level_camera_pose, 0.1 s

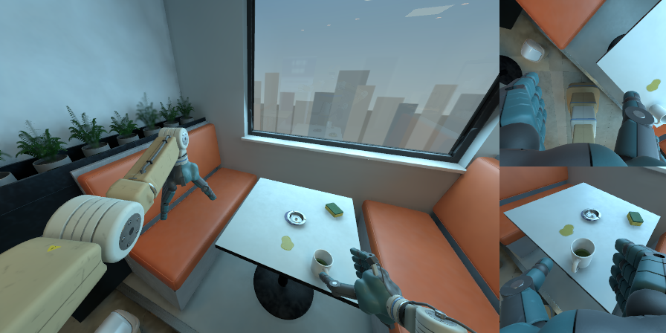R 335 619 340, -20 56 80, 96 -7 29, 119, tips 0 -74 180, 43 71 184, 14 71 184, -14 71 184, -43 71 184. L -249 451 523, 0 100 0, 93 0 37, 156, tips 0 97 180, 43 -93 183, 14 -93 183, -14 -93 183, -43 -93 183. Camera 1612, 0 49 87, 100 0 0
R584655335480556580596493529119t500500500i500500500m500500500r500500500l500500500 L438613381500600500593500537156t500500500i500500500m500500500r500500500l500500500

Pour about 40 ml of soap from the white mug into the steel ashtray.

R584655334485557581598498519120
